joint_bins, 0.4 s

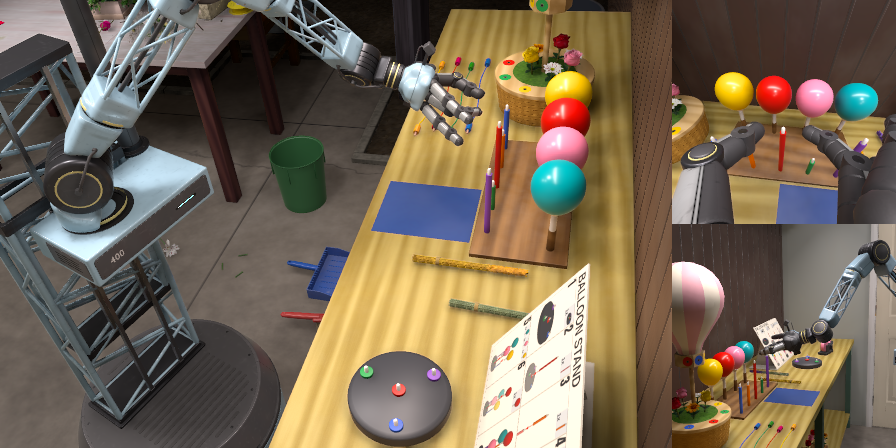R joints -51 39 13 103 57 -50 51, 625 677 1059, 87 35 -33, 37 -93 0, 51, tips 0 -39 176, 30 125 156, 0 36 178, -30 125 156. Torso joints 485. Base. Camera 1225 -536 1890, -50 56 -66, 81 58 -12

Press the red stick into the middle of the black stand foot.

137 132 131 100 196 168 57 85 128 128 128 128 128 128 128 128 128 128 128 128 128 128 128 128
